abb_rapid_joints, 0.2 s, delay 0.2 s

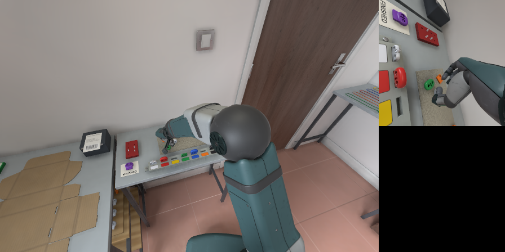R joints -38 29 106 6 -28, 531 361 57, 24 -17 -96, 51 86 -2, 14, tips 17 26 106, 17 67 108, 7 44 74. Torso joints 507. Base. Head 7 44. Camera 21 183 683, 71 9 -69, 12 -99 0
MoveAbsJ [-37.7,29.2,105.9,5.9,-27.8], vmax, fine, tool0;
g_MoveTo 14.0;
Set_thumb [17.2,26.5,106.2];
Set_index [17.3,67.3,108.0];
Set_middle [6.5,43.7,73.8];
Set_torso [507.2];
Set_base [0.0,0.0,0.0];
Set_head [7.1,43.9];

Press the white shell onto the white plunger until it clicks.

MoveAbsJ [-31.8,34.5,101.1,7.0,7.4], vmax, fine, tool0;
g_MoveTo 14.5;
Set_thumb [17.4,26.6,106.8];
Set_index [17.0,67.1,107.9];
Set_middle [6.5,43.7,73.9];
